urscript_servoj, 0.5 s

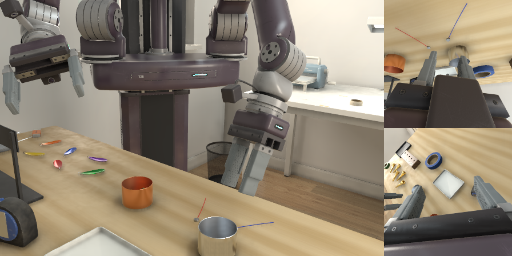R joints 30 -6 57 106 -47 -41 -144, 482 -309 223, 85 6 -52, -8 -97 -24, 94. L joints -12 50 27 58 39 34 80, 595 -10 80, 20 -40 -89, 98 17 14, 43. Torso joints 718. Camera 1081 -255 341, -91 30 -29, 31 95 2
servoj([0.5237, -0.1128, 0.9875, 1.8574, -0.8229, -0.7153, -2.5105]) # right
rq_move(0) # right
servoj([-0.2179, 0.8734, 0.4649, 1.0116, 0.6742, 0.5955, 1.4016]) # left
rq_move(138) # left
set_torso([0.718])

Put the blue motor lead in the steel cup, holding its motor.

servoj([0.5237, -0.1142, 0.9877, 1.8587, -0.8227, -0.7157, -2.5109]) # right
servoj([-0.2323, 1.1668, 0.2961, 0.7850, 0.6000, 0.7927, 1.5375]) # left
rq_move(202) # left
